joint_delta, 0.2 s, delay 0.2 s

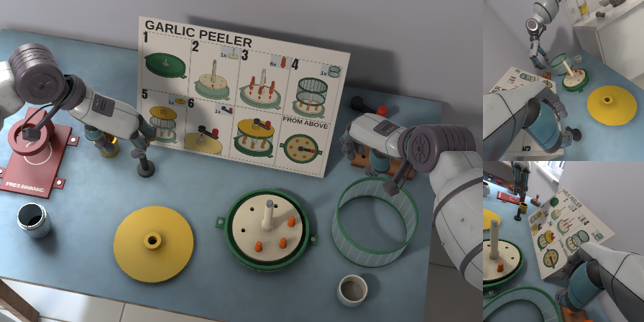R joints 61 70 -67 95 95 -41 -31, 648 -405 138, 0 2 -100, 71 70 1, 26, tips 21 35 153, 30 81 154, 6 81 154. L joints 60 43 -61 104 82 -64 -38, 594 66 154, 0 -1 -100, -7 100 -1, 32, tips 22 -32 153, 30 -84 154, 6 -85 154. Torso joints 544. Camera 33 -260 1387, 42 7 -91, 16 -99 0

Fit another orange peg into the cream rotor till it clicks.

R500441517358508491463501t500500500i500501500m500501499 L500500500500500500500499t499501500i500500500
